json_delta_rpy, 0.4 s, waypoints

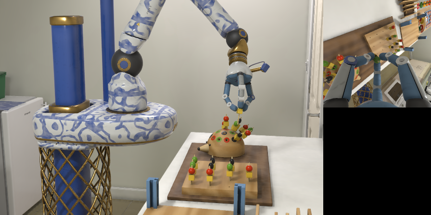R 469 -145 196, 10 -60 -79, -76 -56 33, 14, tips 0 -15 147, 12 7 146, -13 8 147. Base. Camera 558 -1656 503, -22 96 -20, 98 22 -1

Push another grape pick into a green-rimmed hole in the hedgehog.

{"arm": {"position": {"x": -38.1, "y": 150.7, "z": -1.4}, "rotation": {"roll": -9.2, "pitch": 2.3, "yaw": 22.4}, "grip": 0.00, "thumb": {"thumb_x": 0.0, "thumb_y": 6.0, "thumb_z": -3.0}, "index": {"index_x": -2.0, "index_y": -2.0, "index_z": -1.0}, "middle": {"middle_x": 6.0, "middle_y": -6.0, "middle_z": -4.0}}, "base": {"forward": -0.1, "left": -0.1, "turn_left": 0.0}}
